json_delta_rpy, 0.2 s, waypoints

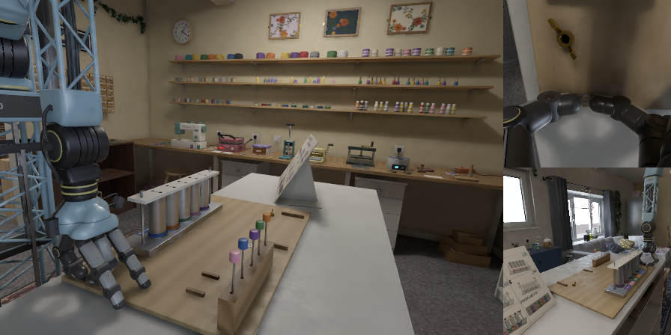R 542 -87 15, 1 0 -100, 100 8 1, 8, tips 0 -18 157, 30 118 163, 0 13 160, -30 114 165. Base. Camera 1042 -391 369, -42 88 -21, 90 44 5

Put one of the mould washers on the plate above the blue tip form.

{"arm": {"position": {"x": -0.7, "y": -0.2, "z": -2.4}, "rotation": {"roll": -0.1, "pitch": 0.4, "yaw": 0.0}, "grip": 0.00, "thumb": {"thumb_x": 0.0, "thumb_y": 2.4, "thumb_z": -0.6}, "index": {"index_x": 0.0, "index_y": -7.0, "index_z": 5.0}, "middle": {"middle_x": 0.0, "middle_y": -4.8, "middle_z": -2.0}, "ring": {"ring_x": 0.0, "ring_y": -8.0, "ring_z": 5.0}}, "base": {"forward": 0.1, "left": 0.0, "turn_left": 0.0}}
